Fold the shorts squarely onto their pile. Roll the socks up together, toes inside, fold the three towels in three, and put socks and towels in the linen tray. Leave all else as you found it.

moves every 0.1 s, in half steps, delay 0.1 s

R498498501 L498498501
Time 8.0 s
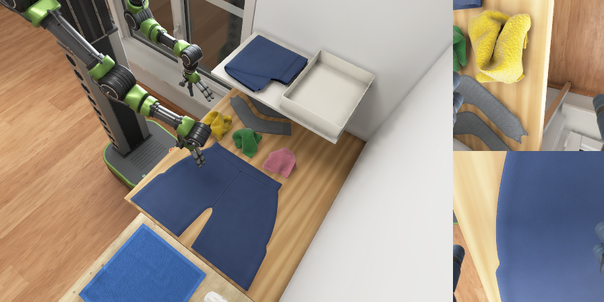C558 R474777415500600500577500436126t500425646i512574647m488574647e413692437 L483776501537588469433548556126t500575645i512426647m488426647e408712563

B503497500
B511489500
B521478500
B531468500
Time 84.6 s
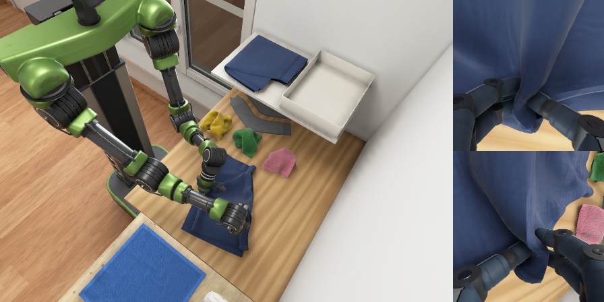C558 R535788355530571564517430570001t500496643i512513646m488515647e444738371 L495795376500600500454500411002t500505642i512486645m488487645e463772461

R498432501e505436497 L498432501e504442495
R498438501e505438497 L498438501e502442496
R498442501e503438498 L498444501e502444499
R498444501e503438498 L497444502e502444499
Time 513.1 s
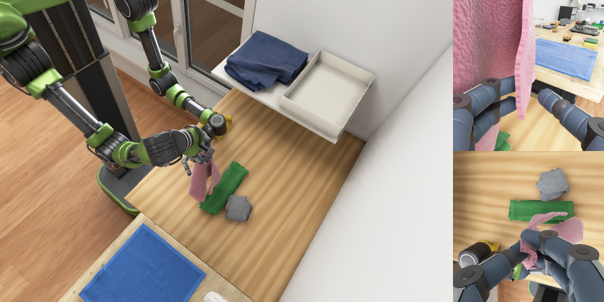C558 R496703372536592515457531415000t500495645i512501645m488505647e416717382 L483759383490517402401500510016t500517646i512485647m488484647e441747493

Lt500495500i500506500m500506500
Lt500495500i500506500m500507500
Lt500495500i500506500m500507500
Lt500495500i500506499m500507499
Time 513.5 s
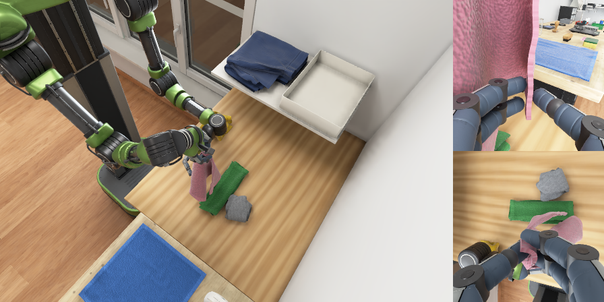C558 R496703372536592515457531415000t500495645i512501645m488505647e416717382 L483759383490517402401500510003t500511646i512491647m488491647e441747493

Lt500495500i500506499m500507499
Lt500494499i500507499m500506499
Lt500497499i500503499m500503499
Lt500485493i500512495m500512495
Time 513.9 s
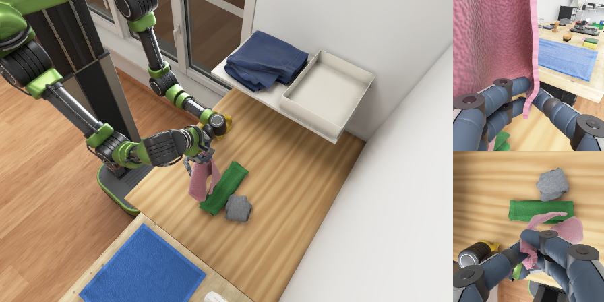C558 R496703372536592515457531415000t500495645i512501645m488505647e416717382 L483759383490517402401500510000t500510647i512494648m488495648e441747493

Lt500474485i500521489m500521489
Lt500467478i500527484m500527484
hold
Lt500470480i500525485
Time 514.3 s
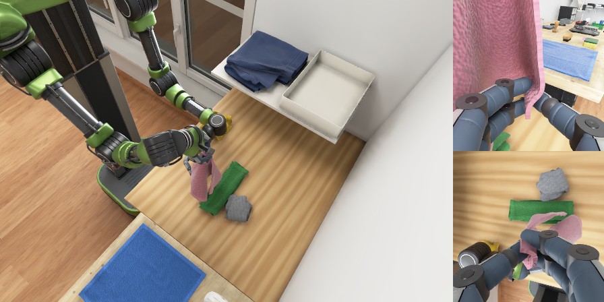C558 R496703372536592515457531415000t500495645i512501645m488505647e416717382 L483759383490517402401500510000t500506645i512495647m488497647e441747493

hold
hold
hold
hold
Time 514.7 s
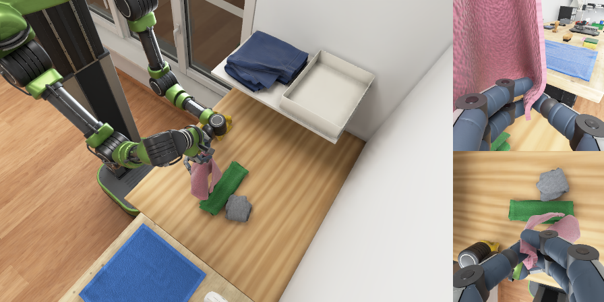C558 R496703372536592515457531415000t500495645i512501645m488505647e416717382 L483759383490517402401500510000t500506645i512496647m488498647e441747493

hold
hold
hold
hold
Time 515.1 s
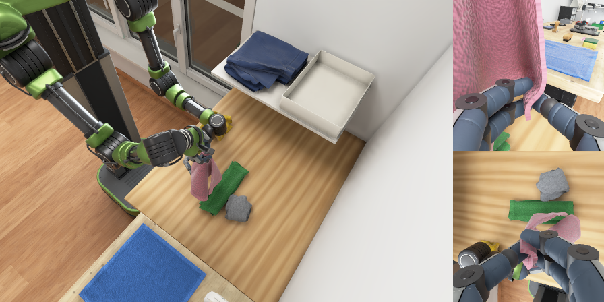C558 R496703372536592515457531415000t500495645i512501645m488505647e416717382 L483759383490517402401500510000t500506645i512496647m488498647e441747493

hold
hold
hold
hold
